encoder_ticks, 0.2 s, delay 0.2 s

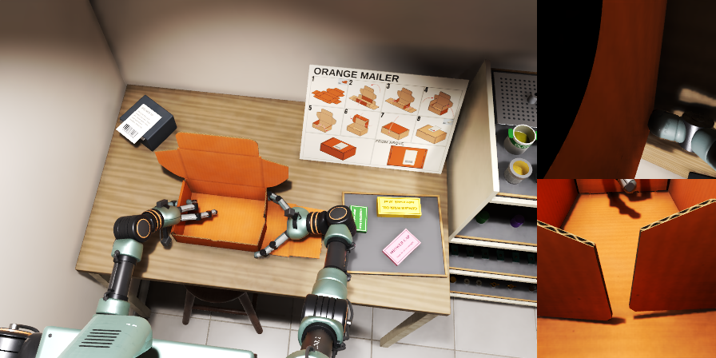R joints 29 8 38 74 -85 -24, 537 -107 23, 3 91 -41, 100 -2 3, 126, tips 0 -90 136, 12 86 138, -12 83 140. L joints 2 -7 88 23 -52 -102, 571 103 21, 61 -39 -69, 16 91 -37, 53, tips 0 23 132, 12 -86 137, -12 -8 127. Torso joints 780. Base. Camera 41 -193 1398, 42 5 -91, 12 -99 0
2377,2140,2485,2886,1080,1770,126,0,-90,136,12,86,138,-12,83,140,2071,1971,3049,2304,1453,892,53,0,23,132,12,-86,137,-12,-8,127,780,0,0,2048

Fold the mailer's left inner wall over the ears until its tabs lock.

2384,2140,2472,2884,1080,1764,126,0,-82,140,12,80,141,-12,81,141,2078,1993,3012,2380,1476,844,38,0,17,129,12,-89,136,-12,-5,125,779,0,0,2048
